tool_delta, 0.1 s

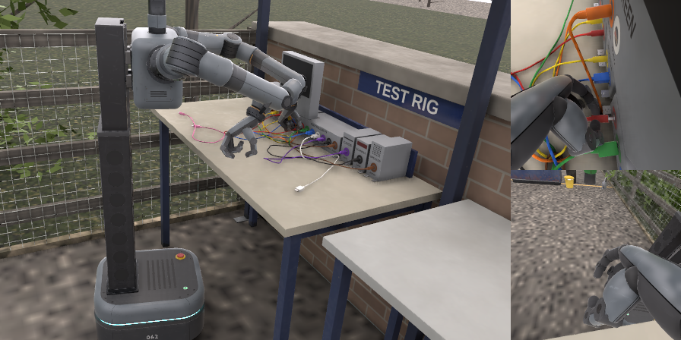R -8 577 1364, 15 88 -45, -99 15 -4, 18, tips 17 23 108, 26 71 109, 6 44 75, -13 40 67. L 232 696 2007, 57 82 0, 65 -45 -62, 0, tips 16 -33 108, 25 -54 109, 6 -45 64, -14 -43 56. Base. Camera 1568, 3 41 91, 100 -7 0

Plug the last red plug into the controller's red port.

R500500500500500500501t500500500i500500500m500500500r500500500 L502502498t502494497i500506497m500500501r500500500 B500500500
